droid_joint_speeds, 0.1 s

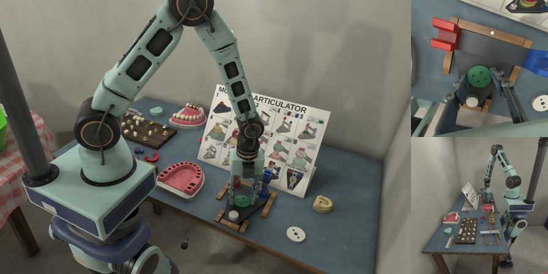R joints 51 34 -2 124 4 21 -87, 265 -313 874, 0 0 -100, 51 -86 0, 53. Torso joints 415. Base. Camera -417 -534 1586, 73 39 -56, 47 -88 1

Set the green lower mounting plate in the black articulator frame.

[-0.01, -0.01, 0.00, -0.01, 0.00, 0.03, 0.01, 0.52, 0.000, 0.000, 0.000, 0.00]
